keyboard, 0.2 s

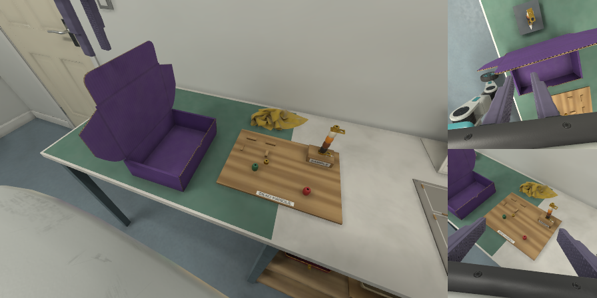R 298 128 135, -21 64 74, 98 9 19, 128. L -286 149 454, -1 100 1, 48 0 88, 30. Base. Head 27 47. Camera 555, 0 73 68, 100 0 0

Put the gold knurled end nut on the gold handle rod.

L> d41 f13 s9 e2
